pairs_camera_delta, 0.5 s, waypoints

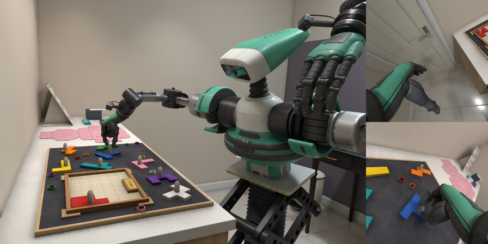R -305 88 1133, -5 99 15, -86 -12 50, 12, tips 15 28 124, 15 66 126, 7 44 74, -10 40 66, -22 39 59. L 244 -28 493, -4 99 16, 77 -7 63, 96, tips 15 12 123, 21 -106 124, 4 -106 125, -13 -107 122, -28 -104 102. Base. Camera 348, 4 -99 -16

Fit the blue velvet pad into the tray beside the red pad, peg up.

R: position x=+0 y=+25 z=+3 grip=-10 thumb thumb_x=+0 thumb_y=+6 thumb_z=+0 index index_x=+1 index_y=-10 index_z=+0 middle middle_x=+0 middle_y=+0 middle_z=+0 ring ring_x=+0 ring_y=+0 ring_z=-1 little little_x=+0 little_y=+0 little_z=+0 | L: position x=+0 y=+0 z=+0 | base forward=+0 left=+0 turn_left=+0.0
